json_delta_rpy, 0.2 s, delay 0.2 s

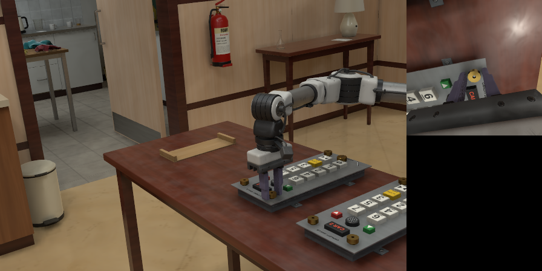R 840 -59 49, -1 0 -100, 96 27 -1, 32. Base. Camera 1336 1006 585, -28 -91 -30, -95 32 -8

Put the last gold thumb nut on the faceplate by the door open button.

{"arm": {"position": {"x": 0.0, "y": 0.2, "z": 20.0}}}
